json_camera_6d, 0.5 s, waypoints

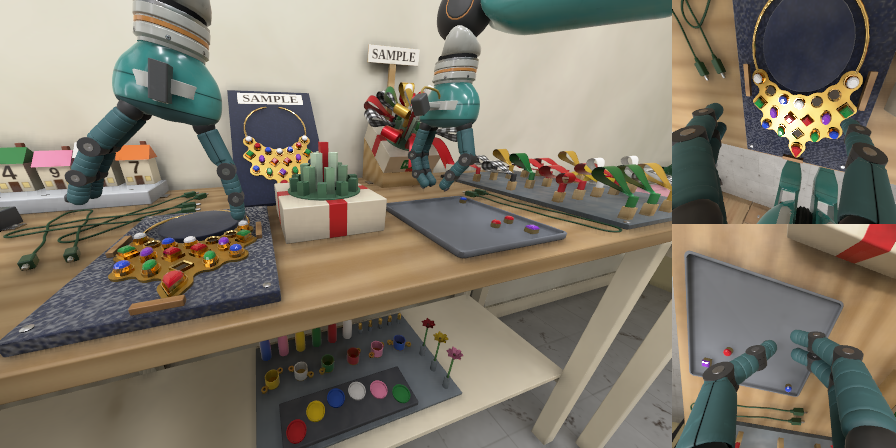R 178 -79 422, -1 92 38, -61 -31 73, 15, tips 0 -17 146, 12 15 147, -12 15 147. L -191 -29 273, -24 92 31, 92 12 36, 126, tips 0 75 146, 12 -74 147, -12 -74 147. Base. Head -16 23. Camera 1010, 0 -92 -38
{"right": {"position": [0.178, -0.079, 0.422], "rotation": [-0.796, 0.228, -0.561, -0.606, -0.309, 0.733], "gripper": 0.015, "thumb": [0.000, -0.017, 0.146], "index": [0.012, 0.015, 0.147], "middle": [-0.012, 0.015, 0.147]}, "left": {"position": [-0.191, -0.029, 0.273], "rotation": [-0.299, -0.371, 0.879, 0.923, 0.122, 0.365], "gripper": 0.126, "thumb": [0.000, 0.075, 0.146], "index": [0.012, -0.074, 0.147], "middle": [-0.012, -0.074, 0.147]}, "base": [0.000, 0.000, 0.000], "head": [-0.281, 0.393]}

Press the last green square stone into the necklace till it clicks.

{"right": {"position": [0.264, -0.081, 0.488], "rotation": [-0.738, 0.254, -0.625, -0.675, -0.286, 0.680], "gripper": 0.015, "thumb": [0.000, -0.017, 0.146], "index": [0.012, 0.015, 0.147], "middle": [-0.012, 0.016, 0.146]}, "left": {"position": [-0.192, -0.029, 0.273], "rotation": [-0.299, -0.370, 0.880, 0.923, 0.122, 0.365], "gripper": 0.126, "thumb": [0.000, 0.075, 0.145], "index": [0.012, -0.074, 0.147], "middle": [-0.012, -0.074, 0.147]}, "base": [0.000, 0.000, 0.000], "head": [-0.281, 0.393]}
